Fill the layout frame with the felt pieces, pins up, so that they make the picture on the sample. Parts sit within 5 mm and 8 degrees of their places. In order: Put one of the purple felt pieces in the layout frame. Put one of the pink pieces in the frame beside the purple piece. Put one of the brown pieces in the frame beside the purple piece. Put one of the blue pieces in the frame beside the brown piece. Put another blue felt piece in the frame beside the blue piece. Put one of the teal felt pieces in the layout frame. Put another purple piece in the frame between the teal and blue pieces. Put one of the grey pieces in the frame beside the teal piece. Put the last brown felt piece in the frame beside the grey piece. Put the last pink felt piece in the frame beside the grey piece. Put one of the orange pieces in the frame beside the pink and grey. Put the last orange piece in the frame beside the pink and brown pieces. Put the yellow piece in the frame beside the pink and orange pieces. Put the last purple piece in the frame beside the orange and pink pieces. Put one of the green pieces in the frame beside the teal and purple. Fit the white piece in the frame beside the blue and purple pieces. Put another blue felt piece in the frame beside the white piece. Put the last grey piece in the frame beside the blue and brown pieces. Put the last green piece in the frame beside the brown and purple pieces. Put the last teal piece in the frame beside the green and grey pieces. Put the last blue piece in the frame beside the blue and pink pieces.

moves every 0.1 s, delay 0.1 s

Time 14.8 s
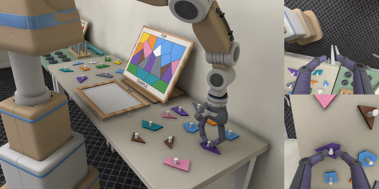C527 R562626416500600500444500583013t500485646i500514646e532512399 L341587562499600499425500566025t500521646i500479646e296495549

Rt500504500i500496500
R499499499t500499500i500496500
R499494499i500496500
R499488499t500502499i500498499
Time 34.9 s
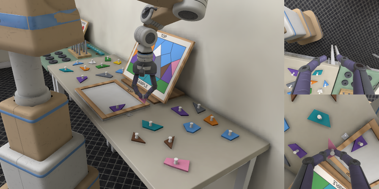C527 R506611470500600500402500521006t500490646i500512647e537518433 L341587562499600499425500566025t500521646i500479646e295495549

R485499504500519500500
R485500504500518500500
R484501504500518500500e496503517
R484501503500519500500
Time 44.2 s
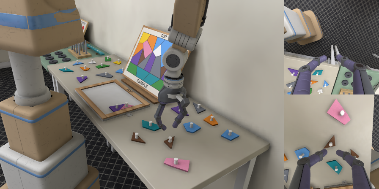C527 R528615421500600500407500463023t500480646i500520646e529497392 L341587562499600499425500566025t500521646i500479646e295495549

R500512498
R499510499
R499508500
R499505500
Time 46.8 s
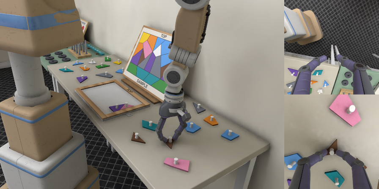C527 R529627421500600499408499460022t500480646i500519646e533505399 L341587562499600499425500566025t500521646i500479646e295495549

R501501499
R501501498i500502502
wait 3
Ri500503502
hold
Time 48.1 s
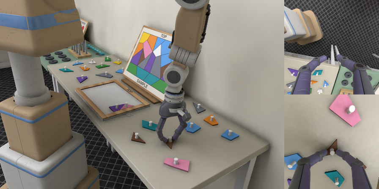C527 R529626421500600500408499460022t500480646i500519646e533505399 L341587562499600499425500566025t500521646i500479646e295495549

R501502496
hold
hold
hold
R500501498i500501500
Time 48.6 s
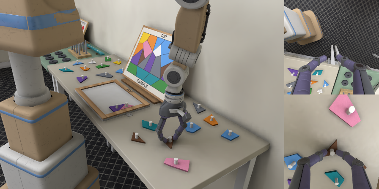C527 R529627420500600499408500460024t500480646i500521648e532505398 L341587562499600499425500566025t500521646i500479646e295495549

hold
Ri500499499
hold
hold
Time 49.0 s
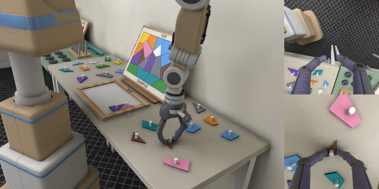C527 R529627420500600499408500460024t500480646i500521647e533505399 L341587562499600499425500566025t500521646i500479646e295495549

Ri500499500
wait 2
R500497500
Ri500499499
R500497499
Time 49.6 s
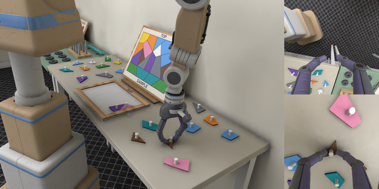C527 R529627420500600499408500460023t500480646i500520647e532505398 L341587562499600499425500566025t500521646i500479646e295495549

R500497499
hold
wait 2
Rt500504500i500496500
hold
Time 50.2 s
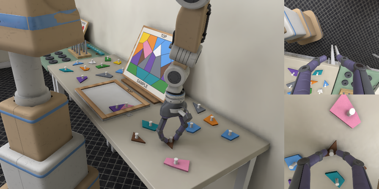C527 R530626420500600499408500460022t500480646i500519646e532504398 L341587562499600499425500566025t500521646i500479646e295495549

Rt500504500
Rt500504500i500496500
Rt500504500
Rt500504500i500496500
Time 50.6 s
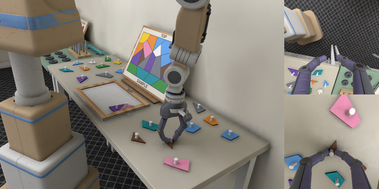C527 R530626420500600499408500460013t500485646i500515646e532504398 L341587562499600499425500566025t500521646i500479646e295495549

Rt500504500i500496500
Rt500505500
Rt500502499i500497499
Rt500502498i500496498
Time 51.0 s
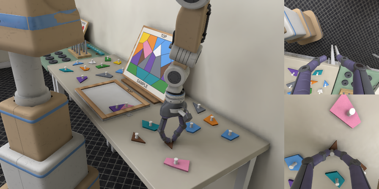C527 R530626420500600499408500460007t500489646i500513647e532504398 L341587562499600499425500566025t500521646i500479646e295495549

Rt500504498i500493497
Ri500494498
hold
R499496500
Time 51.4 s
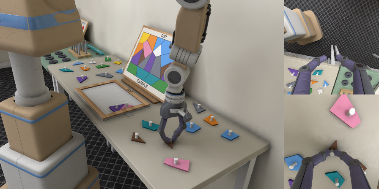C527 R530626420500600499408500460006t500489646i500512646e532504398 L341587562499600499425500566025t500521646i500479646e295495549

R499491500500499500500
R499484500
R499479501
R495477506500503500500
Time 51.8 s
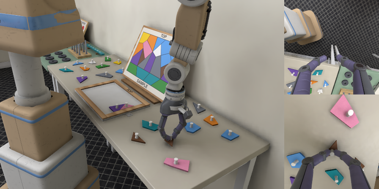C527 R530623420500600499409500459006t500490646i500512646e531502396 L341587562499600499425500566025t500521646i500479646e295495549

R486479515500507500500
R477483525500512500500
R470488533500515500500
R467493536500517500500
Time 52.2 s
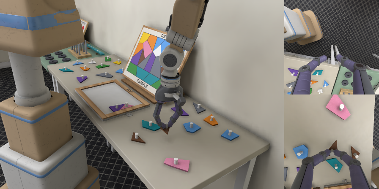C527 R524614427500600500405500469006t500490646i500512646e531499394 L341587562499600499425500566025t500521646i500479646e295495549

R464494537500518501500
R466496535500517501500e513522539
R466498537500517500500
R467498539500518499500
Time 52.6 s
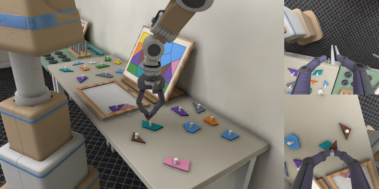C527 R510612442500600500400500493006t500490646i500512646e535507406 L341587562499600499425500566025t500521646i500479646e295495549

R466498539500518500500
R467497538500518500500
R468497538500519500500
R468499537500518500500
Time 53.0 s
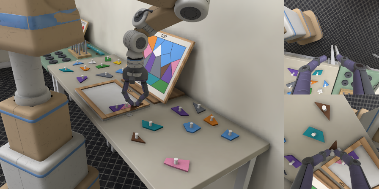C527 R496612458500600500402500518006t500490646i500512646e537518431 L341587562499600499425500566025t500521646i500479646e295495549

R468501535500517500500e481506565
R471502530500515500500e480496560
R477502525500513500500e481495547
R482502520500511500500
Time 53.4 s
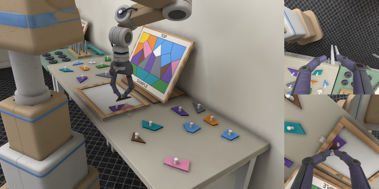C527 R483612473501600500409500541006t500490646i500512646e529521458 L341587563499600499425500566025t500521646i500479646e295494549

R487502515500508500500
R492505509501505501500
R497508503
R500509500500501500500
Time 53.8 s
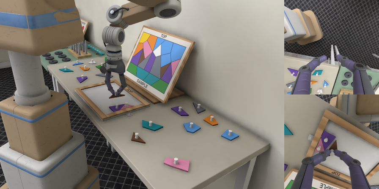C527 R477614481500600500415500552006t500490646i500512646e524522468 L340588563499600499425500566025t500521646i500479646e295495549

R500508499
R500506499
hold
R501500498501500500500
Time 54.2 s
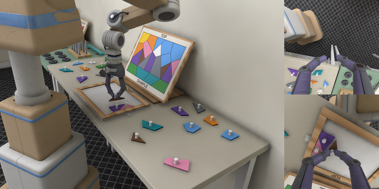C527 R477618481500600500415501553006t500490646i500512646e523525467 L340587563499600499425500566025t500521646i500479646e295495549

hold
hold
R500501499
R500505499500501500500
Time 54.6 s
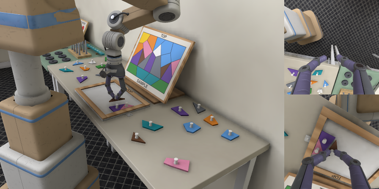C527 R477618481501600500415500553006t500490646i500512646e523525467 L340587562499600499425500566025t500521646i500479646e295495549

R500507499
R500506498500501500500
R500505498
R500504499
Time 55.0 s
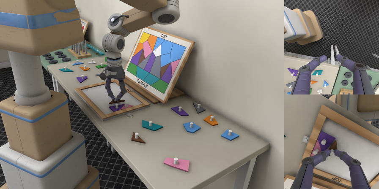C527 R477621481501600500416501554006t500490646i500512646e523527466 L340587563499600499425500566025t500521646i500479646e295495549

R500502499
R500501499
hold
hold
